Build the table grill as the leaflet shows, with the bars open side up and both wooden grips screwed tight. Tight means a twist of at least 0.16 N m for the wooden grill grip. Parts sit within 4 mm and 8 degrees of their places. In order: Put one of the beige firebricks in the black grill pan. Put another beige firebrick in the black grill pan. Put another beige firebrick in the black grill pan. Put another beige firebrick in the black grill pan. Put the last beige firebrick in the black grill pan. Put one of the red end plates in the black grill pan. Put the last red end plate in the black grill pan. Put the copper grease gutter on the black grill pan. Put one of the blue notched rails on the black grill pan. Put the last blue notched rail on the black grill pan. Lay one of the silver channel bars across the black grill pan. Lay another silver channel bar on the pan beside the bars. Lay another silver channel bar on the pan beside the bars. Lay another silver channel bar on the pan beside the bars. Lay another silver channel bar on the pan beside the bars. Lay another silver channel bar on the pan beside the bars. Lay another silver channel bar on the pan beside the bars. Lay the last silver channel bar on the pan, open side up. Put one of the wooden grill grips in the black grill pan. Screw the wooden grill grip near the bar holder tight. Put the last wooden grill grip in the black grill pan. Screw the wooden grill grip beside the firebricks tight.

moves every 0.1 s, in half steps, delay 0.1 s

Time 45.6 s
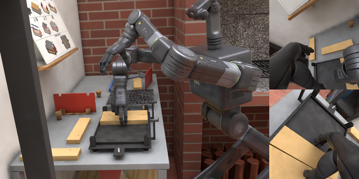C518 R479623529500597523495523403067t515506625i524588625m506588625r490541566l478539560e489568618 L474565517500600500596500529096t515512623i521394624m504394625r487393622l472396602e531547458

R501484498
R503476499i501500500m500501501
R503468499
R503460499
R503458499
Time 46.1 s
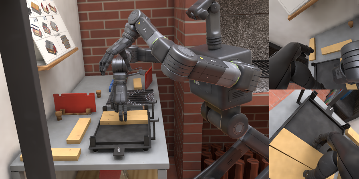C518 R479618529500597523495523403068t515505625i524588625m506589626r490541566l478539560e489565618 L474565517500600500596500529096t515512623i521394624m504394625r487393622l472396602e531547458

R503462499
R503472499
R501484498
hold
hold
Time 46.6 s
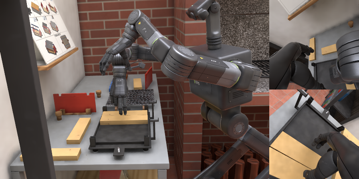C518 R479612528500597523495523403068t515505625i524588625m506589626r490541566l478539560e489563618 L475565517500600500596500529096t515512623i521394624m504394625r487393622l472396602e531547458

hold
B501503496
B503513484
R503498499 B505526467
B508538451
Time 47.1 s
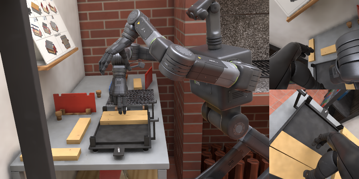C518 R478611530501597522490522403068t515505625i524588625m506589626r490541566l478539560e493563617 L473565518500600499597500524096t515512623i521394624m504394625r487393622l472396602e527547456

B511546440
B513550435
B513550436
R500498504500500500500 B512546441
B509538450
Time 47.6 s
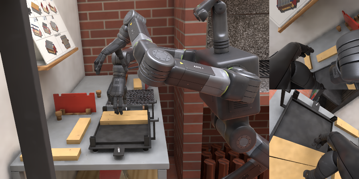C518 R477611529506597522467523408068t515505625i524588625m506589626r490541566l478539560e511563613 L469565519500600500600500501096t515512623i521394624m504394625r487393622l472396602e507547448

B506527464
B503513482
hold
hold
hold
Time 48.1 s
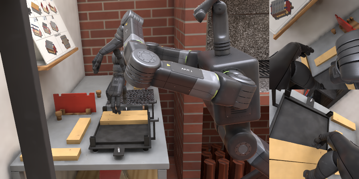C518 R476611531507597522461523411068t515505625i524588625m506589626r490541566l478539560e517563611 L468565521500600500600500494096t515512623i521394624m504394625r487393622l472396602e500547447

hold
hold
hold
hold
hold
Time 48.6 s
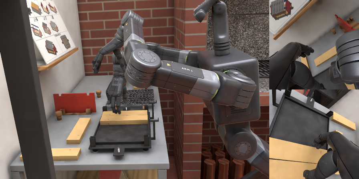C518 R476611531507597522461523411068t515505625i524588625m506589626r490541566l478539560e516563611 L468565521500600500600500494096t515512623i521394624m504394625r487393622l472396602e501547447

L495494485500504500500e503492481
L484490466501508498500e511486460
L467482436504514498500e512496436
L455476415505520496500e511510426
L448472403505524496500e513518423
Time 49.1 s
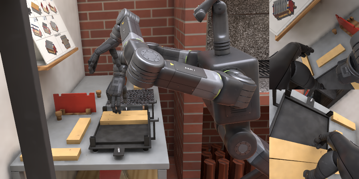C518 R476611531507597522461523411068t515505625i524588625m506589626r490541566l478539560e516563611 L463563513501600501599499487096t515512623i521394624m504394625r487393622l472396602e502545440

L451474405503524495500
L462480426502518497500
L474484451501512498500
L489490476
L498494492500502500500
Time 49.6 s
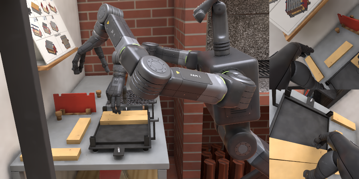C518 R476611530507597522461523411068t515505625i524588625m506589626r490541566l478539560e516563611 L453558494505600503596496472096t515512623i521394624m504394625r487393622l472396602e505549426

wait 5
L504496500
hold
hold
hold
R499496502500508500500t500497500i500503500m500503500
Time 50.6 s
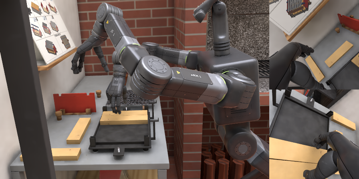C518 R476611531507597522461523411068t515505625i524588625m506589626r490541566l478539560e516563611 L453558494505600503596496471096t515512623i521394624m504394625r487393622l472396602e505549426

R495496504498520499500t500491500i500509500m500508500
R487494509497536498500t500488500i500512500m500511500
R483492513496548500500
R479490515494560498500
R476490516494568498500e507482504
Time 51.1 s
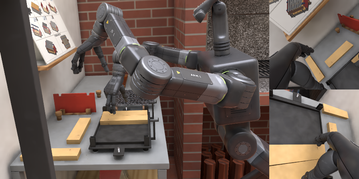C518 R473610533515598515435521427092t515493624i524601625m506600626r490541566l478539560e518561613 L453558494505600503596496471096t515512623i521394624m504394625r487393622l472396602e505549426

R476490516493572500500e506478502
R476488516494572501500
R477490518494572501500
R477488521493572503500
R481488533492570505500
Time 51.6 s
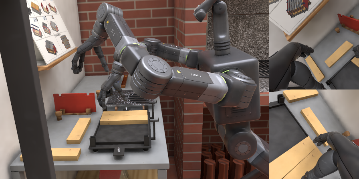C518 R467608536519598498404518477093t515493625i524601625m506600626r490541566l478539560e519557613 L453558494505600503596496471096t515512623i521394624m504394625r487393622l472396602e505549425

R485486547492572505500e513484513
R491482567495572504500
R494478581495572504500
R498476593497574505500
R499478596496572507500
